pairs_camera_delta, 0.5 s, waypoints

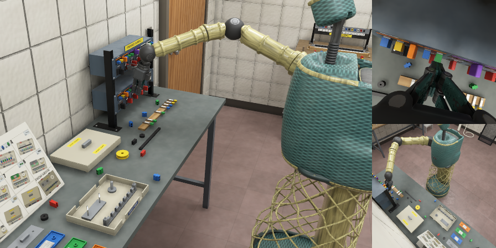R -271 -180 2064, -32 78 53, 34 -43 84, 0. Base. Camera 1851, 4 -89 -46

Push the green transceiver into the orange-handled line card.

position x=+27 y=+13 z=-9 rotation rx=+0.3 ry=-0.9 rz=+1.8 grip=+19 | base forward=+1 left=+0 turn_left=+0.1
